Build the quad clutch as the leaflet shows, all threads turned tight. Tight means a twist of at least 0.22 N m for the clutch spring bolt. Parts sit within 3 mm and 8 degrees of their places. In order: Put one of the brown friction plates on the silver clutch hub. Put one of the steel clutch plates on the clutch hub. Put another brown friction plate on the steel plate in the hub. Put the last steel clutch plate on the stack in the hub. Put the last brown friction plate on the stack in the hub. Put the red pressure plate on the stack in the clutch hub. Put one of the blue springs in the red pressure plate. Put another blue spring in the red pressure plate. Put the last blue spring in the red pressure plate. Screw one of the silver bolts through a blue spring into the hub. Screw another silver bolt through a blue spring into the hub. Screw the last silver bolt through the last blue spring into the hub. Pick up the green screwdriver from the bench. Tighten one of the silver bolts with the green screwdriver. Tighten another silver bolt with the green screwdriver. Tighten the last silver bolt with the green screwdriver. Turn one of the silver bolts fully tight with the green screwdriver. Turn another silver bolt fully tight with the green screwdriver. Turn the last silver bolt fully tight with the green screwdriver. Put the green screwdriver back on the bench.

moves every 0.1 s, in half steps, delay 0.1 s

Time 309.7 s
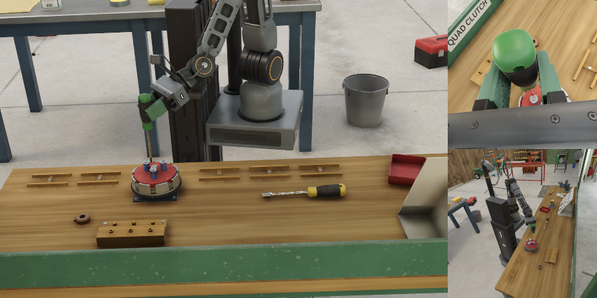C529 R440670600427540445440499580033e514596682

R503510500
R500510500
R500510500
R500510500
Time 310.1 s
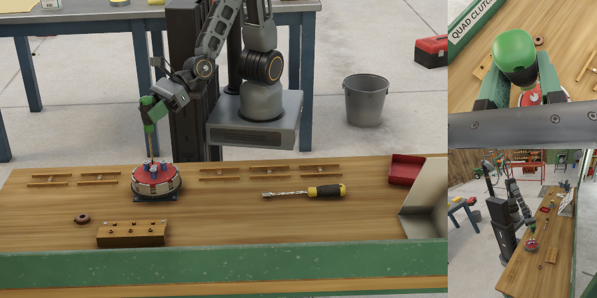C529 R441672600430540441435499576033e513596681

R500512500
R500512500
R500510500
R501510501500498500500
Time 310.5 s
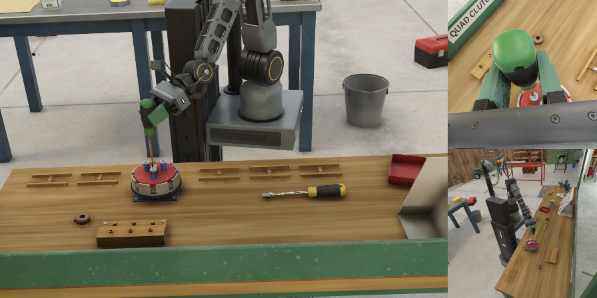C529 R441674600430540441435499576033e512597680

R501510501
R500510500500500500500
R500500500500500500500
hold
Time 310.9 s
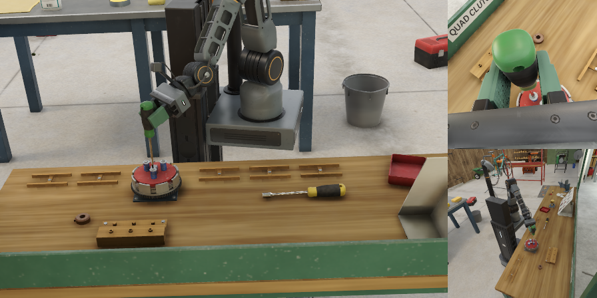C529 R441675600430540440435499576033e512597679

hold
hold
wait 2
R501504499501504499500
R500510497501508499500
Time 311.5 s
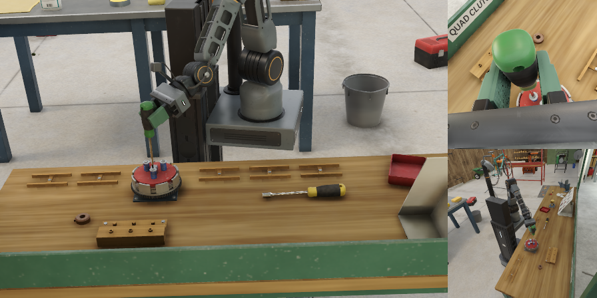C529 R441675600431540440434499575033e512597679

R500510497501514499500
R500510500501522499500
R500510500500530497500
R500510500500536497500
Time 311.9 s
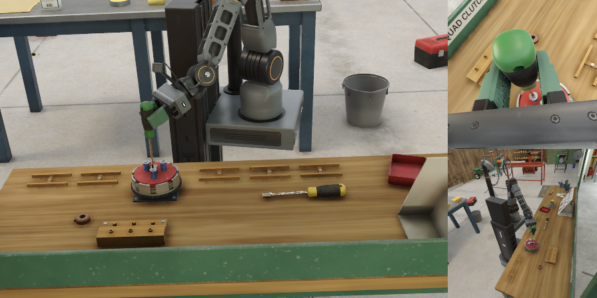C529 R441675600423540450445498584033e512597676

R500510500500538497500
R499510501500538497500
R500510503499538499500
R500510503499540499500
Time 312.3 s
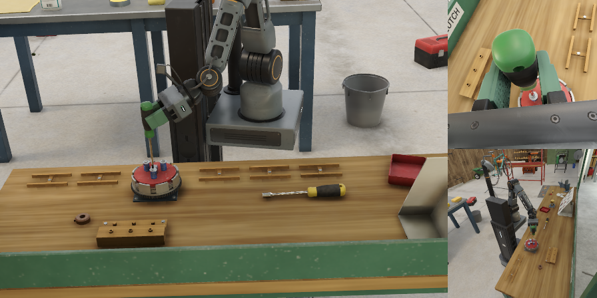C529 R440675600413540473470499595033e511599670

R501512501500540497500
R499512501500540497500
R500512503500540497500
R500512503500540497500
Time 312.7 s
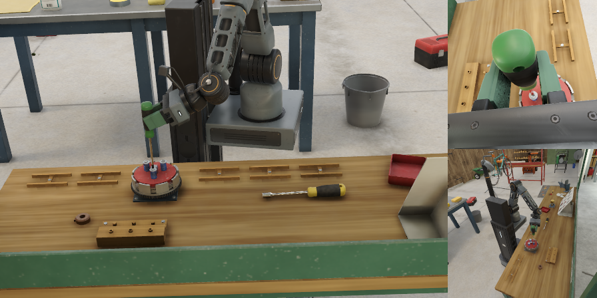C529 R440675600408540499498499600033e509602661

R500512503500540497500
R500512503500540497500
R500512503500540497500
R500512503500540497500
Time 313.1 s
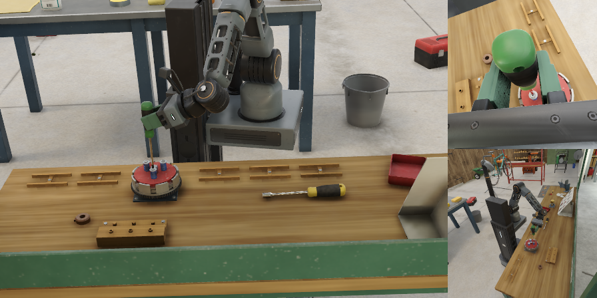C529 R441675601412540524526499596033e507607653

R501512504500542497500
R501512504501542499500
R500512506501540499500
R500512506500540497500
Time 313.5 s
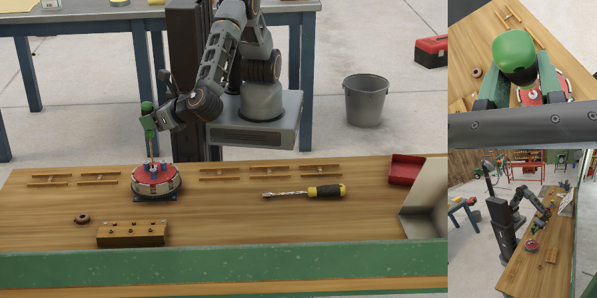C529 R441675601421541545549499587033e505611647

R500512506500542497500
R501512504501542499500
R501512504503542497500
R500512506503540497500
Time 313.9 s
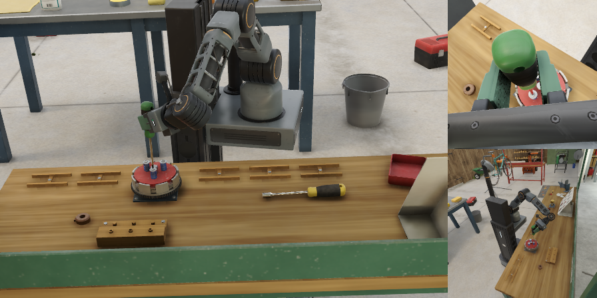C529 R441675601436541565572500570033e500618640

R500512506500532497500
R501512504500520497500
R501512504501514499500
R500512503503512497500
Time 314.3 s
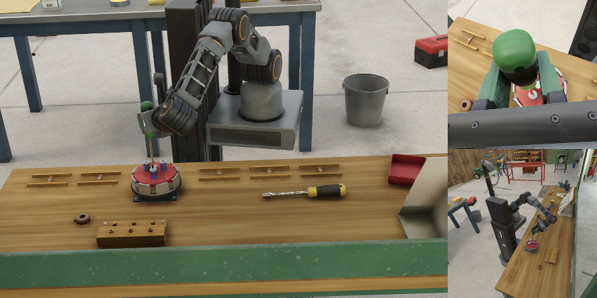C529 R441675601452541577585500553033e496624635

R500512503502514496500
R501512504500514497500
R501512504500512497500
hold
